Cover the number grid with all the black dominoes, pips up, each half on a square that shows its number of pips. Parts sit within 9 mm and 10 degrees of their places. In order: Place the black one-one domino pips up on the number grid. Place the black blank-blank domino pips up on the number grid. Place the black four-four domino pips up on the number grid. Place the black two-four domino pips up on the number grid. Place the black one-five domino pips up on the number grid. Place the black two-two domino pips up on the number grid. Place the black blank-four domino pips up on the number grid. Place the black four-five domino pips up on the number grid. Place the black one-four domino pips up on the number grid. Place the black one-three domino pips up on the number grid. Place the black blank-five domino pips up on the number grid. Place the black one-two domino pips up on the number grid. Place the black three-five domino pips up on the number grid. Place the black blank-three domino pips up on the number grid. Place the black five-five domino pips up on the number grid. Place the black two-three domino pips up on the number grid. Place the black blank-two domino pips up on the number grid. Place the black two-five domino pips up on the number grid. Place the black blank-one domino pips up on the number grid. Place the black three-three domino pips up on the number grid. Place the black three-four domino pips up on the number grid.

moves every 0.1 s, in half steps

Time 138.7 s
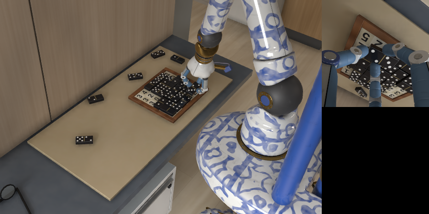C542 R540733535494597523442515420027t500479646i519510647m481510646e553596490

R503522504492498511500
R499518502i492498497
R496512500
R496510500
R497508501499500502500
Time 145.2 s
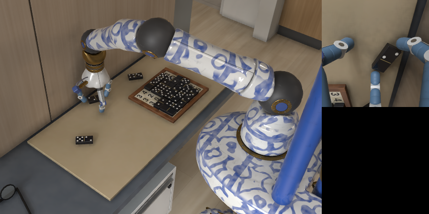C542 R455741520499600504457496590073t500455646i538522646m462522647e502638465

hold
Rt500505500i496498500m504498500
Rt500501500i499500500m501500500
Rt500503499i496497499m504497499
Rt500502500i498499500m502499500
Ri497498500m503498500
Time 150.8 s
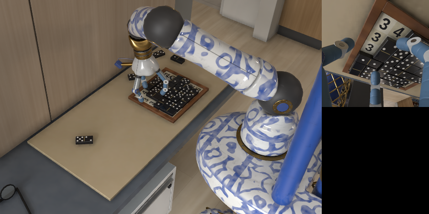C542 R500733525517598494560495579072t500456646i538522647m462522646e506628462

R495484493500502500500t500511500i490494500m509494500
R475482475499510502500t500512500i490494500m510494500e497496476
R453486456501520503500t500511500i490494500m510494500
R437492441504528505500t500503499i495497499m504497499
R426496430503534506500t500501500i499499500m501500500
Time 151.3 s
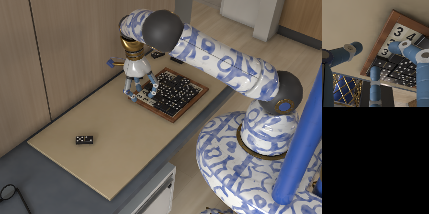C542 R493730518515599493568495573047t500469647i527516647m472516646e506627454

R421498423502534508500t500501500i499499500m501500500
R421500423503534506500t500504500i496498499m504498500e497512442
R423500424503536506500t500501500i499499500m501499500e497518442
R420502425505536507500t500501500i497499500m502499500e498518444
R420508425505534507500i501500501m500500501e498522449
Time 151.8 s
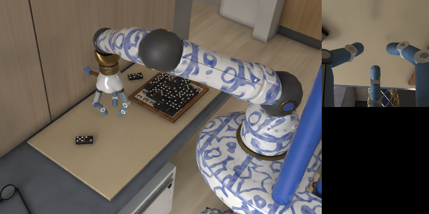C542 R469730496506600494590497544042t500471646i525514646m475514646e505631439

R421518423506534506500e496530452
R421524423506534506500e495538454
R427528429504532505500e494544460
R442526443504526505500
R460518460503520504500
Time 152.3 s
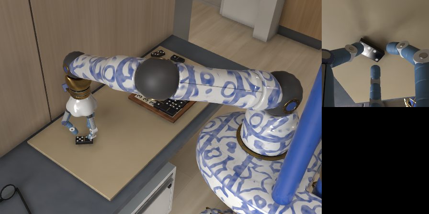C542 R449736477501600499599499516042t500471646i525514647m475515647e503641428

R479508480
hold
R500500500
hold
R500502500
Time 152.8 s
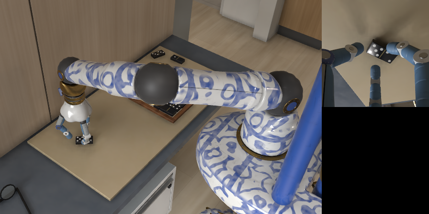C542 R446737475500600499599500511042t500471646i525514647m475515647e503642427

R501510503
R502520505
R501520503
R499514502
hold
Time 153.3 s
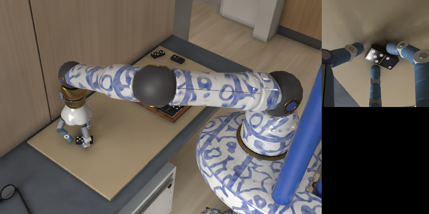C542 R446741475500600499599500511042t500471646i525514647m475515647e502645428

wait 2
Rt500502501i497499500m503498500
Rt500504501i495497500m505497500
Rt500505500
Rt500506500i495497500m505497500
Rt500503499i497499499m503498499
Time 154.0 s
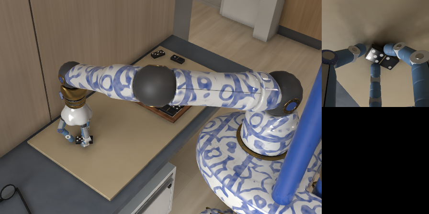C542 R446741475500600499599500511031t500476647i520511647m479512647e502645428

Rt500505498i494497497m507496497
Rt500504498i493497497
Rt500505498i493496497m507496497
Rt500504499i493497498
hold
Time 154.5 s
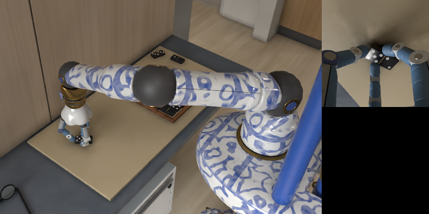C542 R446741475500600499599500511027t500479646i519510646m481510646e502645428

R502496501
R504474502
R509452505502496501500
R531450522504478502500
R555460541503460504500e520446502
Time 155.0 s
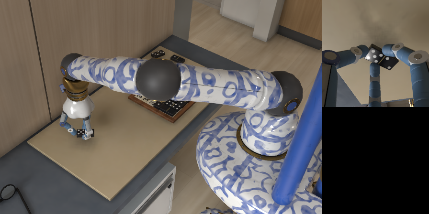C542 R449734477499600501598501518027t500479646i519510647m481510646e505638427

R579476556502446505500e520442513
R592490566502436505500m507498497e520438529
R597496569502432505500e520438547
R600498572502430505500e519440561
R601500573502430505500e519446574
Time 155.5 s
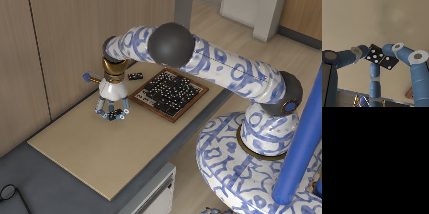C542 R473730494493600499572506569027t500479646i519510647m481510646e510621437

R600500572502430505500e522452585
R600500572500428504500e524460590
R598500571497428505500e524470595
R598500571497430505500e525480596
R600500572497430505500e528488595
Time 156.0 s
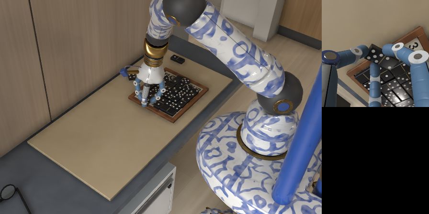C542 R497731511489599493521510597027t500479646i519510647m481510646e517611462

R600498572495430504500
R597498573495430502500
R596502570495430502500
R596504570495430502500e524520581
R596504570494430499500
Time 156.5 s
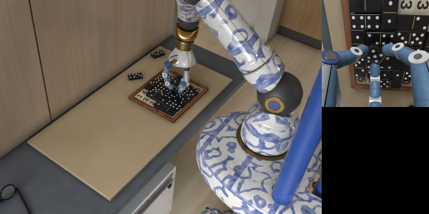C542 R526731532494598480452514586027t500479646i519510647m481510646e525612486

R592504566494434499500
R573504553496448500500
R551502537498464499500i492498497m507498498
R524502518499480497500
R507500504
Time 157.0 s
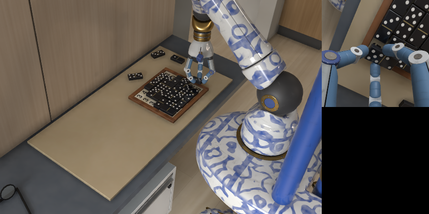C542 R543732544504597476421518558027t500479646i519511647m481511646e531617499

hold
R500498500
R500502500
R500510500501496503500
R502518501502494505500
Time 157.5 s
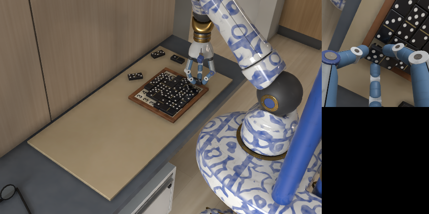C542 R544733544503597476419517557027t500480646i519511647m481511647e531617499

R502516501502496505500
R498512499
R496510498
R496512498
Re491508500
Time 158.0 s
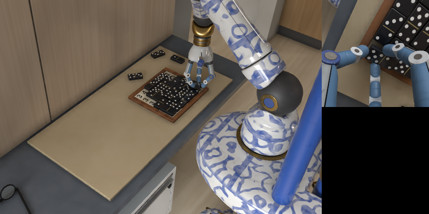C542 R543737544502597477418515556027t500480646i519511647m481511647e532619501

R499502497
hold
hold
R500500500t500502499i494498497m506498498
R500502500t500501499i498499499m502499499
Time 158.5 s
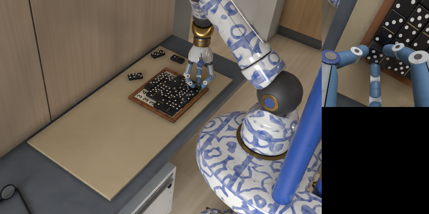C542 R543737543502597477418515556027t500479646i519511646m481511647e531619501

Rt500499500i501500500m499500500
Rt500499500i501501500m499501500
R500498500t500498500i502501500m498501500
R499494502t500497500i502502500m498502500
R499484502t500494500i505503500m496503500
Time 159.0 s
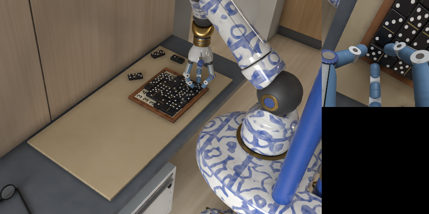C542 R543736544502597477418515556033t500476646i521512647m478512647e531619501

R498474508
R492472527504498500500t500496501
R481478551509498500500
R473488574512500502500
R470496588513500500500
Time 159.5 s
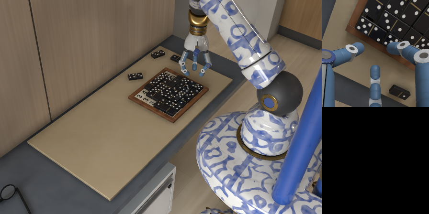C542 R539731557501599484418511556041t500471647i525514647m475514647e531619502

R467504594515500501500
R466512593517498502500e494550531
R468520592517498502500
R469526586515500501500
R475524571512500502500
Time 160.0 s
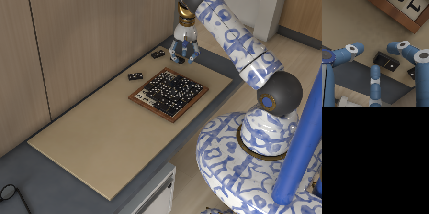C542 R530735581501600496417503556042t500472647i525514647m475514647e531633511

R482518550511500501500
R491510525
R498504508
hold
hold
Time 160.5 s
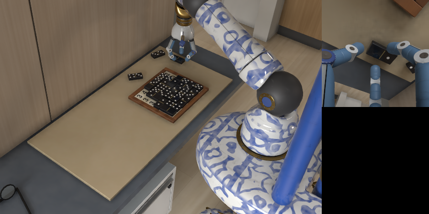C542 R528737586501600500417501556042t500472647i525514647m475514647e532638514

R500510500
R501520503
R501518503
R502512501
hold
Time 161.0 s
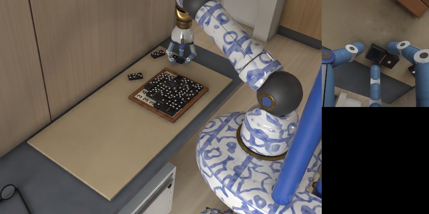C542 R529741587501600500417501556042t500472647i525514647m475514647e532640515

R500502500
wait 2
Rt500506500i496498500m505497500
hold
Rt500506500i496498500m505497500
Rt500504500i495497500m505497500
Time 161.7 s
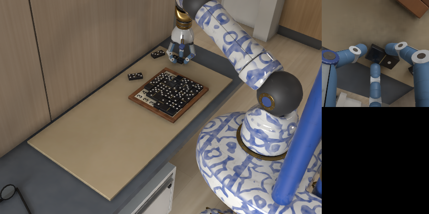C542 R529741587501600500417501556032t500477647i522513647m479512647e532641515

hold
Rt500504498i496498498m505497498
Rt500505498i494497497m507497497
hold
hold
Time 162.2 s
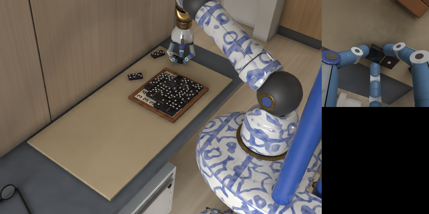C542 R529741587501600500417501556027t500480646i520511646m482510647e532641515

hold
R501484498m506497497
R499458497
R493446480494500499500
R486456451486502497500
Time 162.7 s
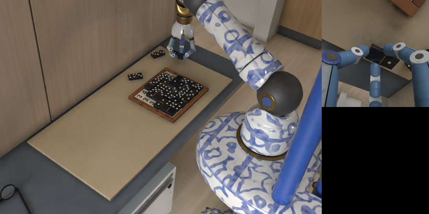C542 R528734585501600498418502556026t500480646i520511646m482510646e532636513

R477476426480506496500e476478469
R469492406475506496500e472486469
R470502409474506497500e476492473
R477504429479506497500e484496482
R485504456486504497500
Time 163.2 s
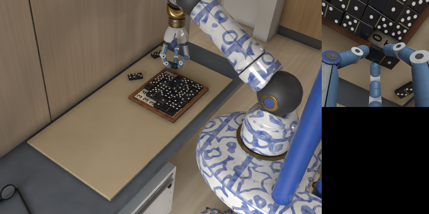C542 R521731563503598479421515559026t500480646i520511646m482510646e526631505

R493502480
R498500495
hold
hold
R502512501
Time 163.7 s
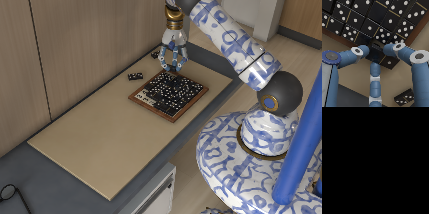C542 R520732561504597476421518559026t500480646i520511646m482510646e525631505

R502522501
R502522501
R500516500
R500510500501500503500
R499506497
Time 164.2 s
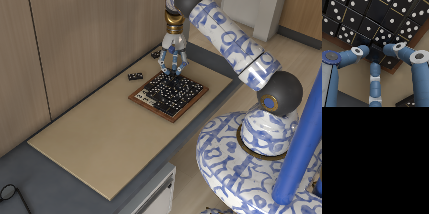C542 R521736561503597476421517559026t500480646i520511646m482510646e525634506

hold
hold
hold
Rt500503499i495498498m504498498
R500500500t500501500i498499500m501499500
Rt500499500i501500500m499500500
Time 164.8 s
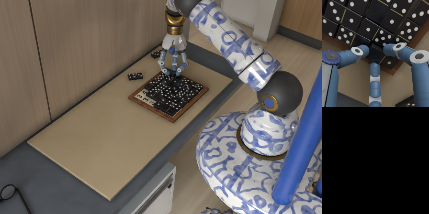C542 R521737560503597476421517559028t500480647i520511647m481510647e525634506

Rt500499500i501501500m499501500
R500500500t500498500i502501500m499501500
R500498500t500497500i502501500m498501500
R502488501t500493500i505503500m495503500
R502478501i503502500
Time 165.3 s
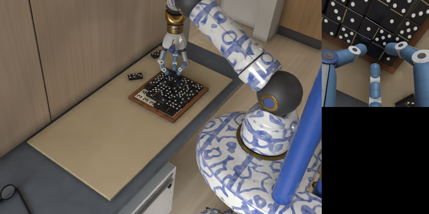C542 R521735560503597476421517559036t500474647i524513647m478512647e526633506

R500476500t500495500
R500480500
hold
R500496500
hold
hold
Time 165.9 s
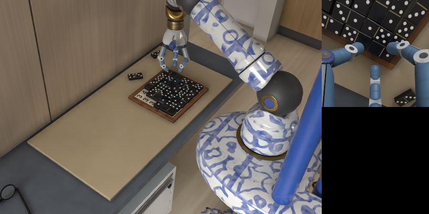C542 R521732560503597476421517559041t500471647i525514647m475514647e526631505

R499494502t500495500i505503500m495503500
R496490507501502498500t500489500i510506500m491506500
R490490527507508499500t500485500i513508500m487508500
R482492550511514501500
R474496573515520501500
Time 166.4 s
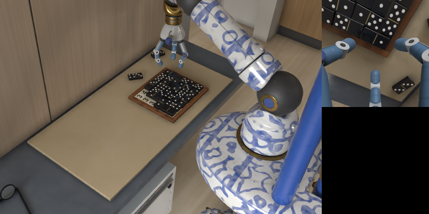C542 R518730568502598481426514566070t500457647i537521647m463521647e527632506

R469506583521524500500
R464520587521526500500
R467532587521524500500
R473532570518520501500
R480526549513514500500
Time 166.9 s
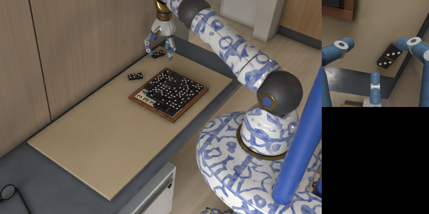C542 R510736589501600497441503581073t500456647i538522647m462522647e529649515

R491514525
R497506510504502500500
hold
hold
R500510500
